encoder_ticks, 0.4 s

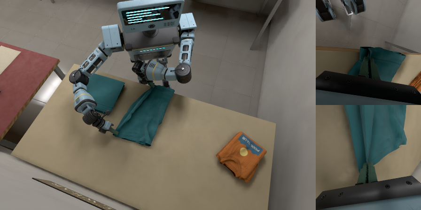R joints 86 56 -55 82 -83 66 -136, 612 -327 34, 29 53 -80, 39 70 60, 3. L joints 117 -11 -101 111 85 -106 94, 293 -34 33, 21 37 -91, 45 79 42, 4. Torso joints 363. Base. Camera 1068 -86 1239, -45 5 -89, 16 99 -3
3029,2685,1423,2981,1101,2797,504,3,3379,1921,898,3316,3016,839,3117,4,363,0,0,2048

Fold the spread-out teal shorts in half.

2958,2717,1474,2974,1195,2739,411,5,3380,1883,879,3281,3024,815,3127,2,363,0,0,2048
